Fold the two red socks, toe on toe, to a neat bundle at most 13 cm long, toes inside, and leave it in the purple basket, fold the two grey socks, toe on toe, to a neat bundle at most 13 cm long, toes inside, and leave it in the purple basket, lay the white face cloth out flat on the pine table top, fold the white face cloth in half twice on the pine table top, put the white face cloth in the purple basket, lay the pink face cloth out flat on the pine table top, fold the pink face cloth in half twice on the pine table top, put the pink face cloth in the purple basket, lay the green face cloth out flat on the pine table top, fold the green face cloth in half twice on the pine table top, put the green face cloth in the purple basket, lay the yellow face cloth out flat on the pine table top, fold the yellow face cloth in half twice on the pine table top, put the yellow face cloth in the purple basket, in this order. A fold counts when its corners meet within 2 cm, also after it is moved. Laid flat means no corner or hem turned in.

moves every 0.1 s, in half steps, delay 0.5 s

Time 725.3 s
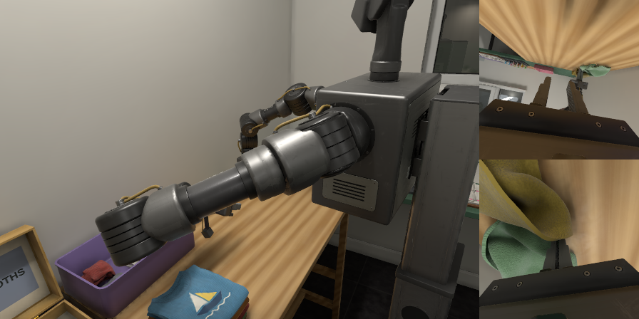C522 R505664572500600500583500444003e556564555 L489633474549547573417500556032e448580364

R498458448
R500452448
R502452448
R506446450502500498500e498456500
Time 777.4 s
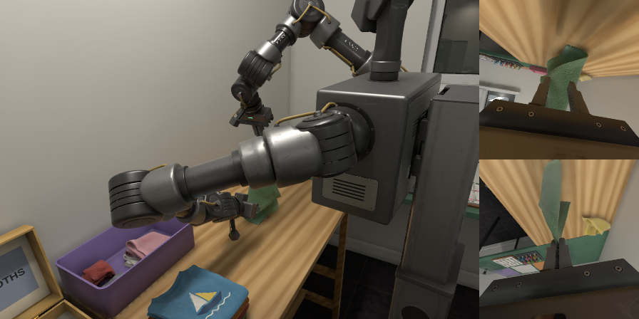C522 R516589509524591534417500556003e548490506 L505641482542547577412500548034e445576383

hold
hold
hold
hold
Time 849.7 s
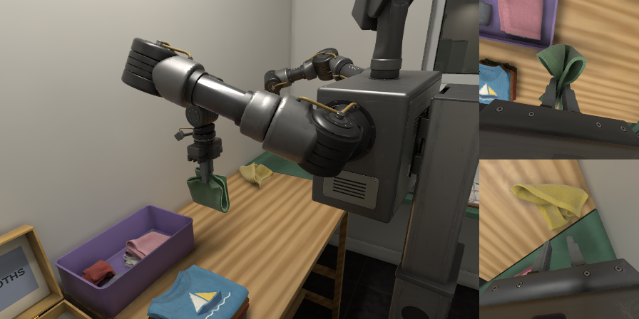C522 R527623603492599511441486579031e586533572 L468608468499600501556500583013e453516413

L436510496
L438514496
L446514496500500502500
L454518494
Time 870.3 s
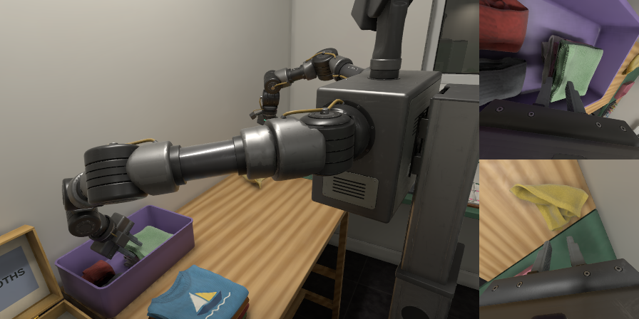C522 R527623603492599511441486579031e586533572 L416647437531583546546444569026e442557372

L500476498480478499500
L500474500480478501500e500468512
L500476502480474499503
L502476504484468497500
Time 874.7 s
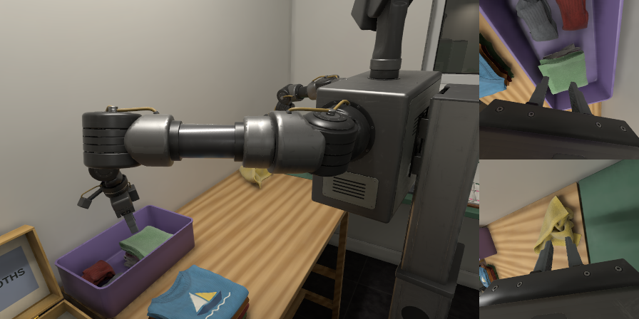C522 R526635614452585479549546574025e591559575 L417627438512598517455490589040e442542378

R486526507482534507500
R486524507480536507500
R486524507482534509500
R490522508482534509500
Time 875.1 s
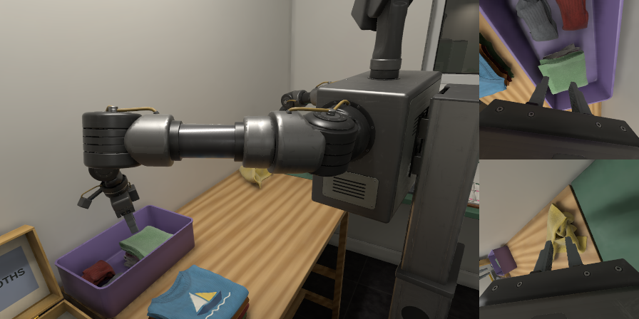C522 R524639616442579481561558554025e594566575 L417627438512598517455490589040e442542378

R490520508482534509500
R490518508482536509497
R492516508482536509500
R494512508482532507500
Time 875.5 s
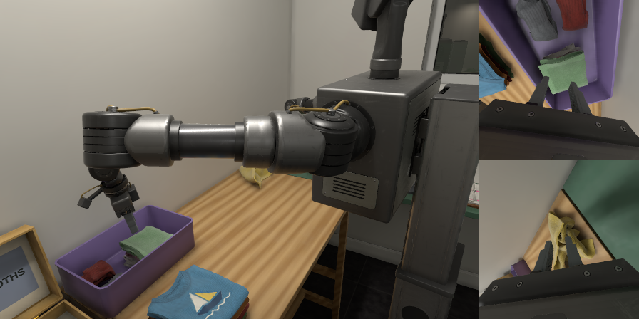C522 R521644617433573486567567530025e597573574 L417627438512598517455490589040e442542378

R496506506488522506500
hold
hold
R500500498
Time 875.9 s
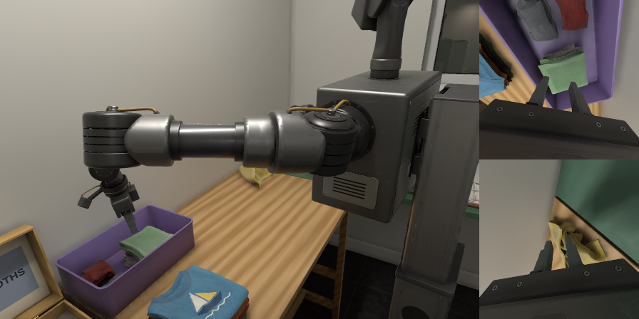C522 R518649619426567493567574505022e602581573 L418627438512598517455490589040e442542378

hold
hold
hold
R494504500
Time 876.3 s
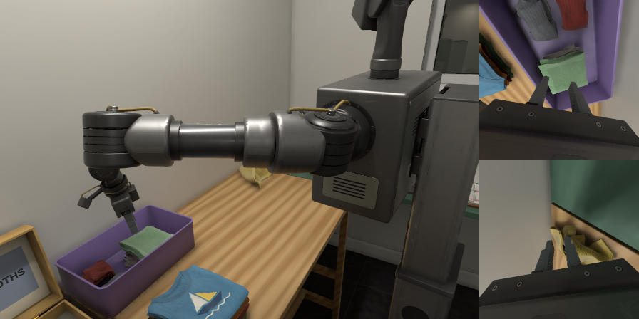C522 R518650620423564499564576488022e606586572 L418627438512598517455490589040e442542378

R486510501
R478516501
R474520501
R472524499
R472524499
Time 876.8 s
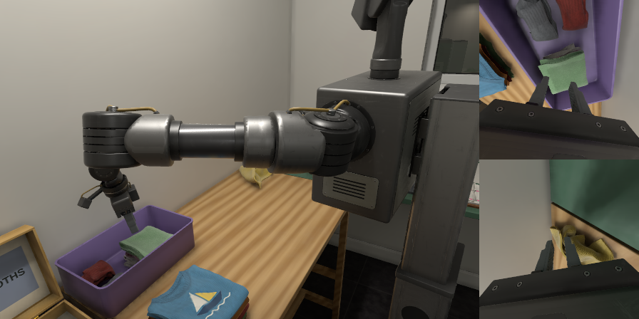C522 R518650620423564499564576488022e606586572 L418627438512598517455490589040e442542378

R476520501
R480514501
R490508502
hold
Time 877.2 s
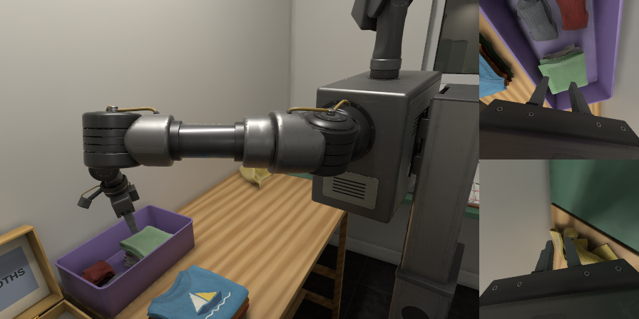C522 R513654620423564499564576488022e600586570 L417627438512598517455490589040e442542378

hold
hold
hold
R500500500500500500496
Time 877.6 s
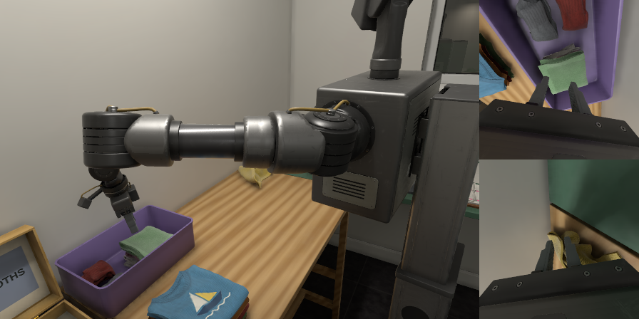C522 R509657620423564499564576488022e587585567 L417627438512598517455490589040e442542378

hold
R500500500500500500496
hold
R500500500500500500496
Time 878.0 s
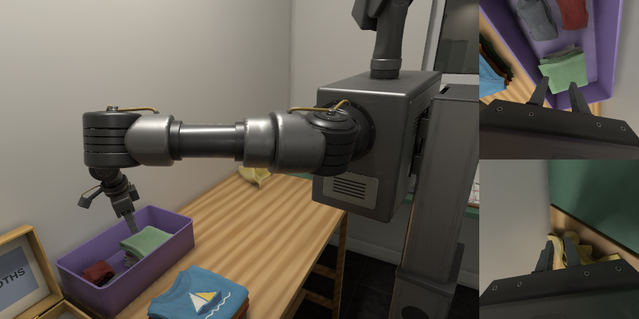C522 R509657620423564499564576488022e586585567 L418627438512598517455490589040e442542378

hold
R500500500500500500497
hold
R500498500500500500504
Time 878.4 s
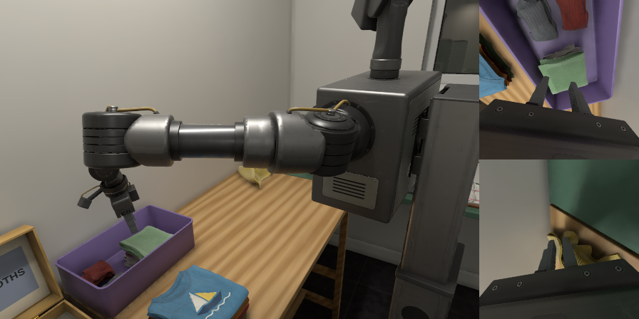C522 R509658620423564499564576488014e585585566 L417627438512598517455490589040e442542378

hold
R500500500500500500497
R502500500500500500497
hold
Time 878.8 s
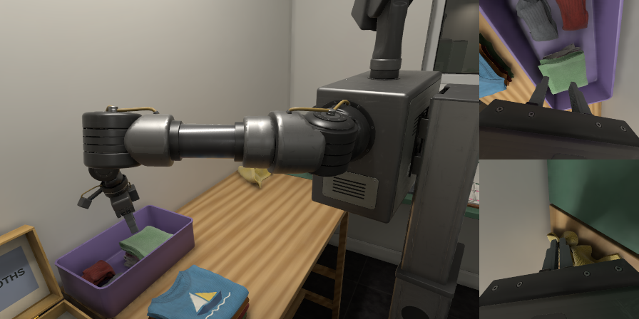C522 R509658620423564499564576488005e585585566 L417627438512598517455490589040e442542378

hold
hold
hold
hold
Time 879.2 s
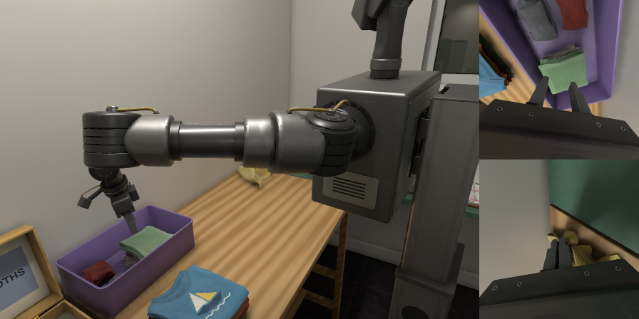C522 R509658620423564499564576488003e585585566 L417627438512598517455490589040e442542378

hold
R500490490500504494500 L510492502502498496500
R503470484502506488500 L518484507504496494500
R507446482505508486500 L526478509506496494500
R511436478505508486500e583500521 L532474509506496494500
R509432472503508486500 L534474509506496492500
R505432466503508486500 L534476513506496492500
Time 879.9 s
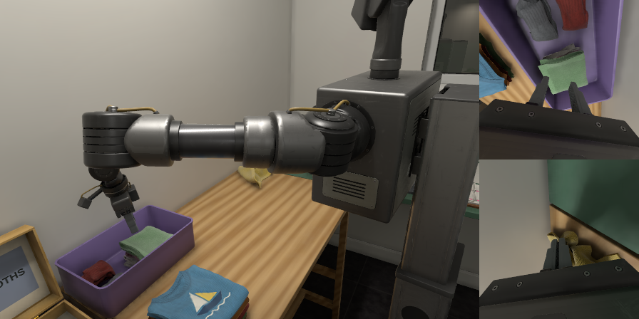C522 R509658620424564500564576488003e585585566 L418627438512598517455490589040e442542378

R503428462503510482500 L537484515506496490500
R506422456503512480500 L543486516508494488497
R508414452503514478500 L549488516511492486500
R508412448503514478500 L551488518512492486500e505506476
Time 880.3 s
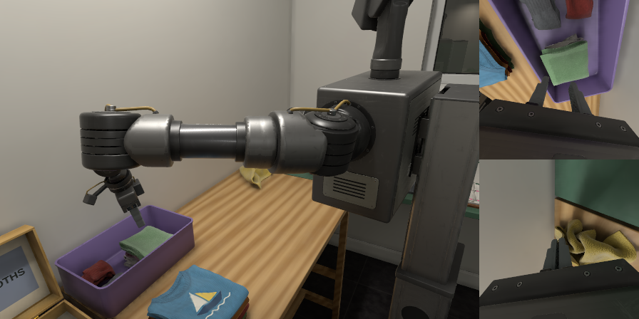C522 R510648616430571505570570486003e601587570 L423623440516597521452489587040e442542375

R506410444503512478500e469436515 L551490518511492486500
R504410442503512476500e459418515 L553490520511494486500
R506412442503512476500e457396514 L553490520511492486500
R506416440503512476500e458376510 L553492520511492486500
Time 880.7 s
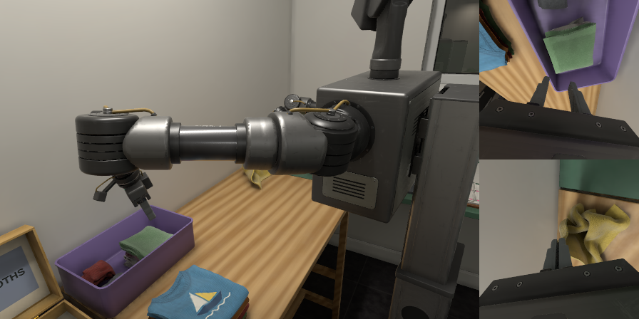C522 R511633609440579512577561481003e608582573 L431620443521594526448488585037e443542371

R508420436503512478500 L555496520511492486500
R508424436503512478500e456352490 L557500522512494488500
R508426434503512480500e455346478 L559504524510494488500
R508428434501512480500e453352466 L561506524510494488500
